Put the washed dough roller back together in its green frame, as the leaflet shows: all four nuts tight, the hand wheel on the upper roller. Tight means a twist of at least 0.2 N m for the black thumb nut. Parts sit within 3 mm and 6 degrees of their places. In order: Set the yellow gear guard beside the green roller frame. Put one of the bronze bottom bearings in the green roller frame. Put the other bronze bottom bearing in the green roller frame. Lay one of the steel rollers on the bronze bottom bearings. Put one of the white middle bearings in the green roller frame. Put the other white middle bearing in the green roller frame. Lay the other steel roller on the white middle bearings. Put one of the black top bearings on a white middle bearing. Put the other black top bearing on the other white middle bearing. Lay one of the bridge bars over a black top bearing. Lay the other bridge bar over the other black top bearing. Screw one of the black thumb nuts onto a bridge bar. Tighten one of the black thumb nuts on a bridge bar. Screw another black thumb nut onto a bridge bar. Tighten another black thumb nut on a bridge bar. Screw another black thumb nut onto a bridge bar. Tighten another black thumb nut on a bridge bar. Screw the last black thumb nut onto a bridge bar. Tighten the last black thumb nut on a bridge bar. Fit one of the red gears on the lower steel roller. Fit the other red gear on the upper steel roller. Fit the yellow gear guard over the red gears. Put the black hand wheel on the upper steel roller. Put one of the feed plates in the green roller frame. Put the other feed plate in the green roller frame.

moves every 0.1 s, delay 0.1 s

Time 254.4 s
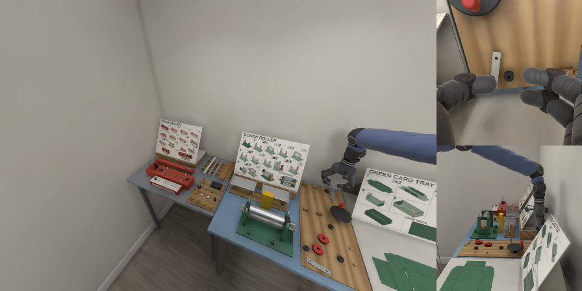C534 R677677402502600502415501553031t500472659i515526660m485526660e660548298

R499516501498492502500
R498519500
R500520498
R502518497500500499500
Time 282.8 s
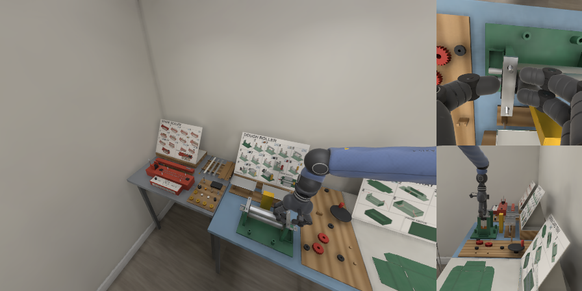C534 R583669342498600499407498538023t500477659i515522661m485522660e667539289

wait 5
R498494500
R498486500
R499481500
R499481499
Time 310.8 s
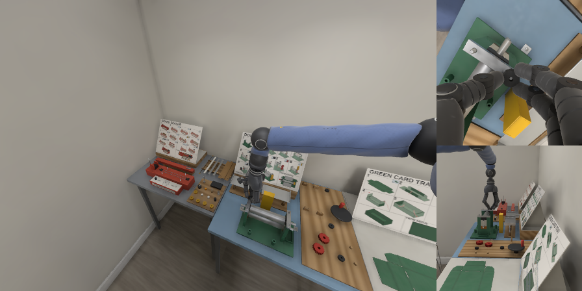C534 R543663370500600500490500600012t500481676i515516677m485516678e634546322

R499498499500510500500
R499498499
R499498499500500500500
hold
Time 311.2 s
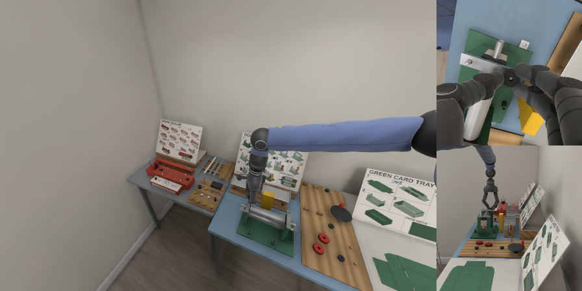C534 R543663370500600500511500599012t500481676i515516677m485516678e633541322

hold
Rt500506498i500495499m500494498
R499499499t500499500i500499500m500499500
Rt500498500i500501500m500501500
Rt500497500i500503500m500503500
Rt500497500i500504500m500504500
Rt500496500i500506500m500508500
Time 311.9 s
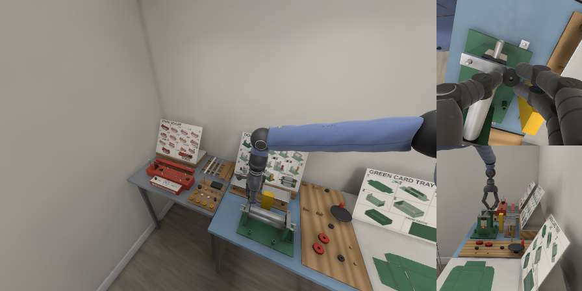C534 R543663370500600500512500599018t500478676i515519678m485518678e633541322

Ri500506500
Rt500498500i500505500m500504500
Ri500502500
Rt500499500
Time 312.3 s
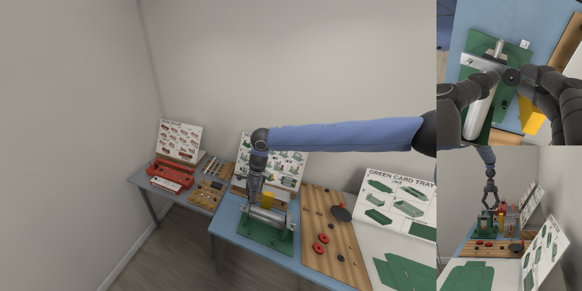C534 R543663370500600500511500599027t500475676i515525678m485525678e632541322

hold
hold
R499499500500494500500
R499499500500483500500
R499499499500470500500e498491500
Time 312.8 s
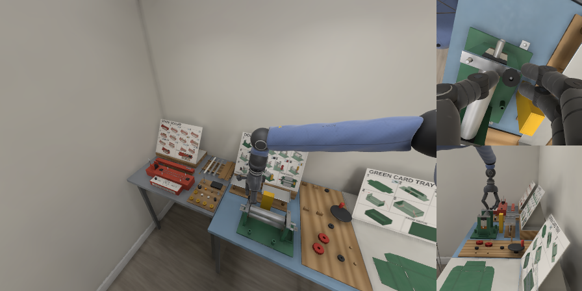C534 R543663370500600500500500600029t500474676i515525678m485525678e632541322

R499498499500459500500
R499498500500454500500e497487500
R500499499500452500500
R500498500500452500500e496486500
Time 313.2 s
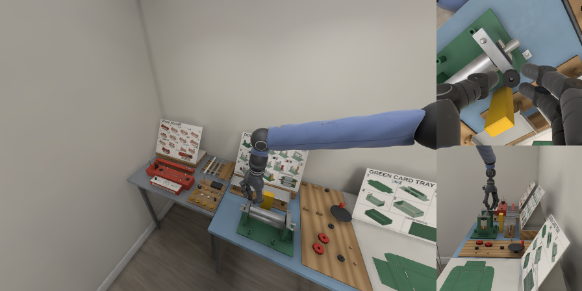C534 R543663370500600500439500579029t500474676i515525678m485525678e630535322

R500499500500451500500
R499499501500452500500e493485501
R499499500500452500500
R498498500501453500500e492485501
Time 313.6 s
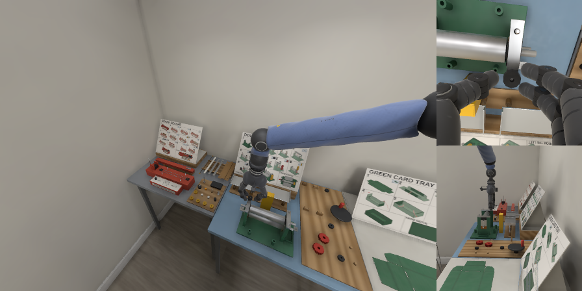C534 R544663370500600500402500518029t500474676i515525678m485525678e627528323

R499498500501452500500
R499499501500452500500e492485501
R498499501500452500500
R498499500500451500500e489484501
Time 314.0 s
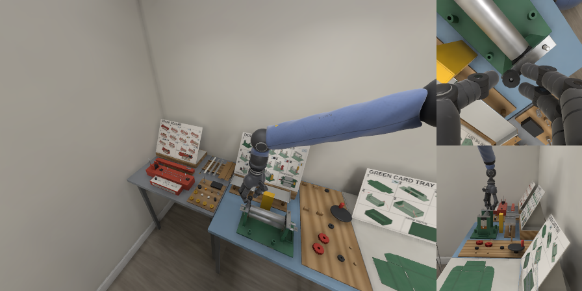C534 R544663371500600500410500457029t500474676i515525678m485525678e624522323

R498499500500450500500
R498498500500449500500e489484501
R498498500501450500500
R497499500501450500500e487484501
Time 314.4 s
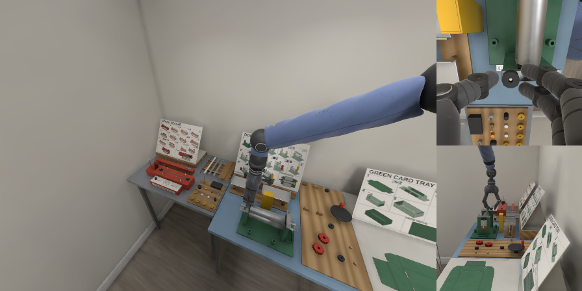C534 R543663371501600500464500407029t500474676i515525678m485525678e619515323

R498499499500450500500
R498498499500450500500e485483500
R497499499500450501500
R498499499500450501500e484484500
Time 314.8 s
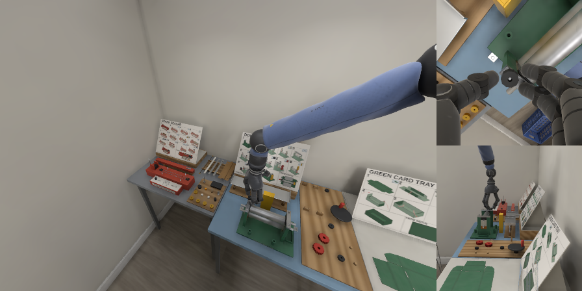C534 R543663371501600500538500408028t500474676i515525678m485525678e612507324

R498498499500450500500
R498498499501450500500
R498499499501450500500e483485500
R499499498500449500500
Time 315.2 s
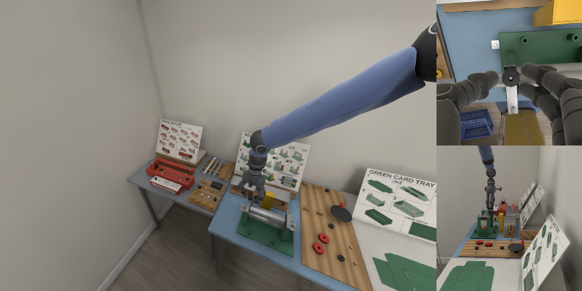C534 R543663371500600500595500468028t500474676i515525678m485525678e602497324

R499498498500450500500
R499499498500457500500e495498501
R499499498500467500500e511509501
R500499499500480501500
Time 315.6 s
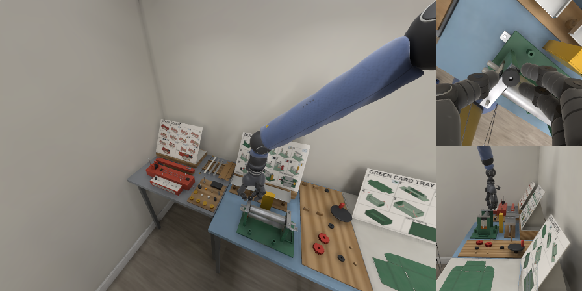C534 R543663370501600500597499525028t500474676i515525678m485525678e599494323

Re507507501
hold
hold
hold
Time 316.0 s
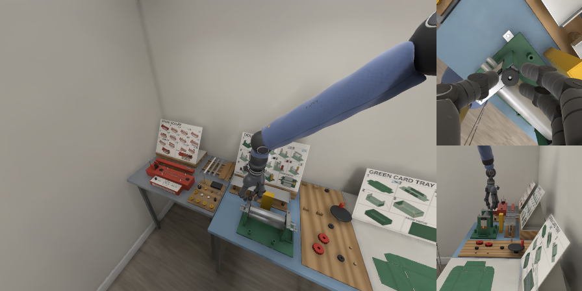C534 R543663370500600500593500536028t500474676i515525678m485525678e601496323

hold
Rt500504500i500495500m500494500
Re506508501
R498499499t500504500i500495500m500494499e509511501
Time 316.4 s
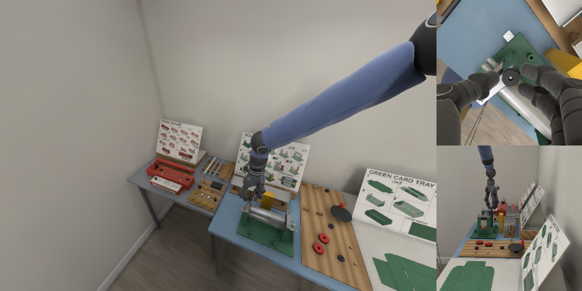C534 R543663370500600500593500536024t500476676i515523678m485522678e602496323

Rt500504500i500495500m500494499e506507501
Rt500504500i500495500m500495500
R498498500t500499500i500500499m500496500
Rt500502499i500498499m500499499
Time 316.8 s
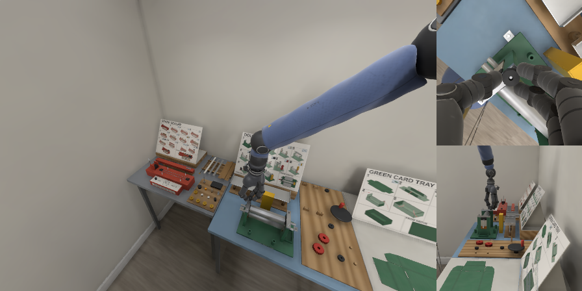C534 R542663370500600500593500536016t500479677i515520679m485517678e604498323

Rt500507498i500493498m500496498
Rt500512496i500489497m500492497
Rt500509497i500492498m500493498
Ri500491497
Rt500509496m500493497
R498499500500504499500e507510502
R498499500500515499500t500510496e523525502
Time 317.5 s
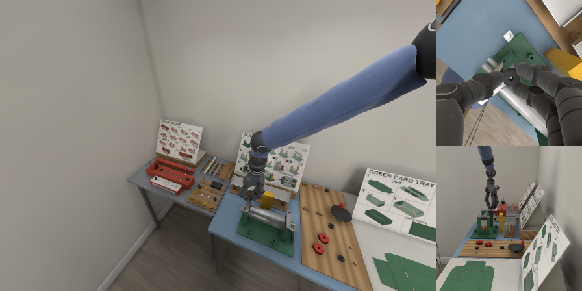C534 R542663370500600500593500536014t500480676i515519678m485516678e604498323

R499499501500528500500t500511496i500490496m500492497e532534501
R499499501500540500500t500512496i500489496m500491497
R499499501500548500500t500513495i500489496
R499499501500550499500
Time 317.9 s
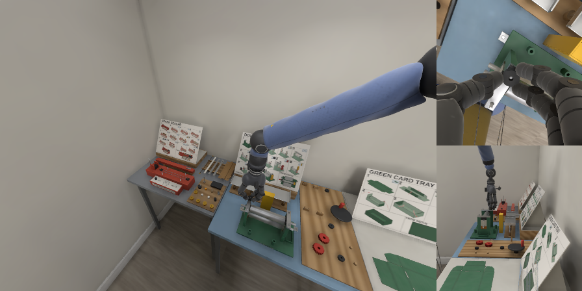C534 R542663370500600500599500490013t500480676i515518678m485515677e616511324

R499499501500551499500
R500498501500551500500e512519500
R500499501500550500500
R501499500500551500500
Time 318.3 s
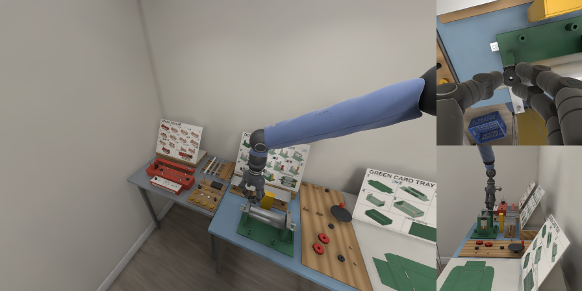C534 R542663371500600500572500430013t500480676i515518678m485515677e620517324

R501498500499551500500e511518499
R501498500499551499500
R501499499500550499500
R501498499500549499500
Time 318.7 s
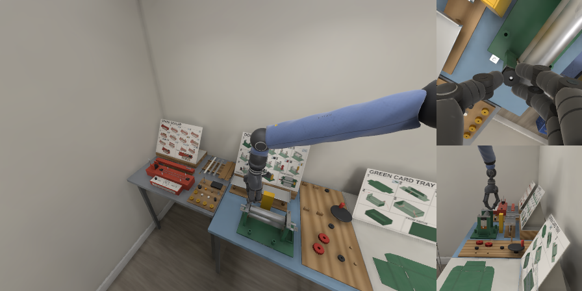C534 R543663371500600500504500400013t500481676i515518678m485515678e625524323

R501499498499549500500e508516499
R501499498499547500500e502506500
R500498498500546499500
R500498497500545499500e506512499
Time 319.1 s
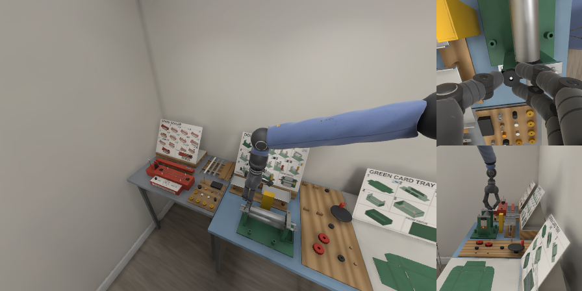C534 R543663371500600500430500428013t500481676i515518678m485515678e628531322

R500499497500546500500
R500499497499548500500e506515499
R499498497499549500500
R498498497499548499500
